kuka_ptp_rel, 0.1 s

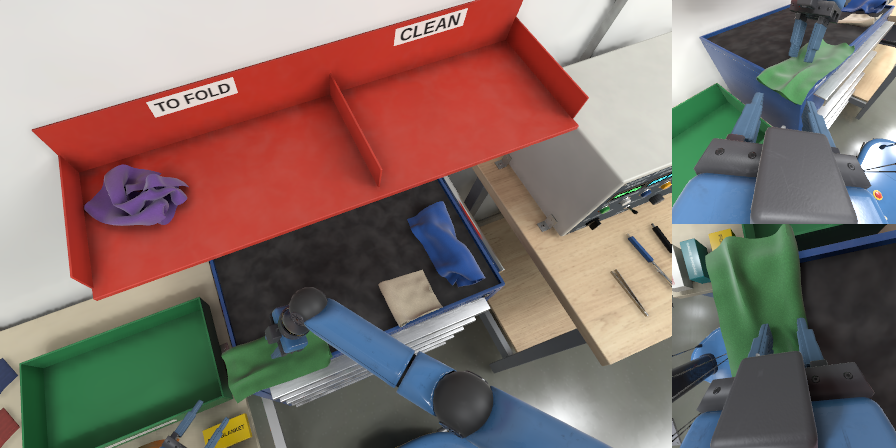R joints -35 57 30 23 -72 -60, 604 248 19, 0 46 -89, 100 0 0, 36. L joints 52 17 80 74 -101 -100, 508 419 44, 64 -71 -29, -77 -60 -23, 56. Torso joints 740. Base. Camera 390 156 991, 42 -14 -90, -37 -93 -2

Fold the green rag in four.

R: PTP_REL {A1 0.00, A2 -0.07, A3 0.16, A4 -0.01, A5 -0.07, A6 0.03}
R: GRIP(36.5)
L: PTP_REL {A1 0.04, A2 -0.03, A3 0.11, A4 -0.13, A5 0.11, A6 4.22}
